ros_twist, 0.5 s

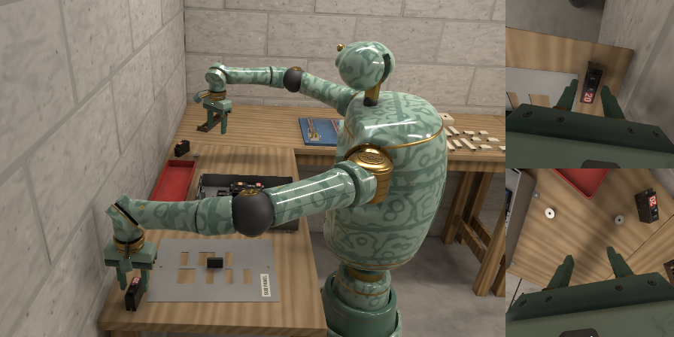R 610 -320 1015, 1 0 -100, 87 -50 1, 62. L 589 446 909, 1 0 -100, 99 14 1, 43. Base. Camera 166 1155 1661, 17 -87 -47, -98 -22 4

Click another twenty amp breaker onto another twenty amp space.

right_twist: {linear: {x: 0.000, y: 0.000, z: 0.000}, angular: {x: 0.00, y: 0.00, z: 0.00}}
right_gripper: {position: 0.062}
left_twist: {linear: {x: 0.000, y: 0.001, z: -0.024}, angular: {x: 0.00, y: 0.00, z: 0.00}}
left_gripper: {position: 0.043}
cmd_vel: {linear: {x: 0.000, y: 0.000}, angular: {z: 0.000}}
